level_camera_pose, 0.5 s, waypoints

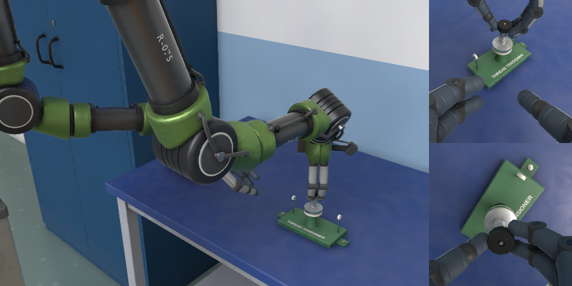R 214 599 967, -1 100 -1, -8 -1 -100, 18, tips 0 -19 144, 12 16 146, -12 16 145. L 67 578 968, 79 62 -1, -1 0 -100, 34, tips 0 26 145, 12 -25 147, -12 -25 147. Base. Camera 708, -1 44 90, 100 3 0
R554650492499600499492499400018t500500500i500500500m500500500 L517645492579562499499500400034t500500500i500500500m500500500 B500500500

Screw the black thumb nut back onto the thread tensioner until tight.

R554650492500600500479500402026t500495500i500505501m500505501 L517644492579562499499500400034i500499500
